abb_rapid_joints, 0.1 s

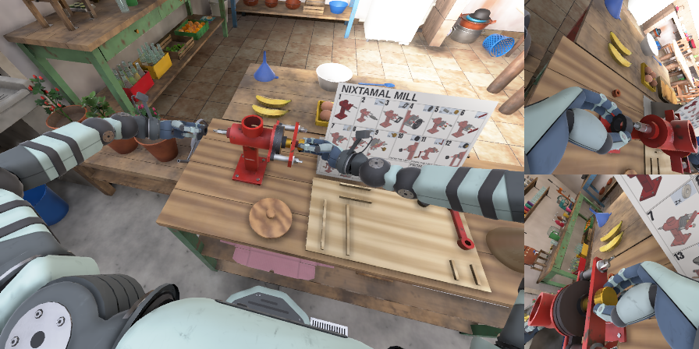R joints 111 34 36 105 -25 5 34, 550 -2 173, 0 100 0, 86 0 -51, 23, tips 13 24 104, 18 59 105, 3 60 105, -10 55 102. L joints 101 73 61 83 11 -48 15, 542 307 169, 0 -100 0, -77 0 64, 21, tips 13 -21 104, 21 -55 105, 5 -54 105, -9 -36 46. Torso joints 684. Base. Camera 125 18 606, 56 13 -82, 23 -97 0
T_ROB_R: MoveAbsJ [110.9,34.1,36.4,104.7,-25.1,5.3,34.2], vmax, fine, tool0;
T_ROB_R: g_MoveTo 23.2;
T_ROB_R: Set_thumb [13.1,24.0,104.2];
T_ROB_R: Set_index [18.2,59.4,105.3];
T_ROB_R: Set_middle [2.8,60.3,105.1];
T_ROB_R: Set_ring [-10.3,54.5,102.2];
T_ROB_L: MoveAbsJ [101.3,73.4,60.8,82.9,10.6,-47.8,15.3], vmax, fine, tool0;
T_ROB_L: g_MoveTo 21.3;
T_ROB_L: Set_thumb [13.1,-20.8,104.4];
T_ROB_L: Set_index [20.5,-55.1,105.1];
T_ROB_L: Set_middle [5.3,-54.3,105.0];
T_ROB_L: Set_ring [-8.8,-36.4,46.4];
Set_torso [683.7];
Set_base [0.0,0.0,0.0];

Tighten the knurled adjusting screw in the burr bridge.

T_ROB_R: MoveAbsJ [112.4,33.7,36.8,104.0,-21.3,2.3,41.0], vmax, fine, tool0;
T_ROB_R: g_MoveTo 8.6;
T_ROB_R: Set_thumb [15.8,52.6,91.5];
T_ROB_R: Set_index [17.0,39.7,99.2];
T_ROB_R: Set_middle [3.3,49.7,102.0];
T_ROB_R: Set_ring [-10.4,54.3,102.3];
T_ROB_L: MoveAbsJ [101.2,73.3,60.8,82.8,10.6,-47.9,15.4], vmax, fine, tool0;
T_ROB_L: g_MoveTo 6.2;
T_ROB_L: Set_thumb [14.8,-37.9,99.4];
T_ROB_L: Set_index [19.0,-45.9,102.5];
T_ROB_L: Set_middle [5.1,-47.2,102.0];
T_ROB_L: Set_ring [-8.8,-36.4,46.3];
Set_base [0.1,0.0,0.0];
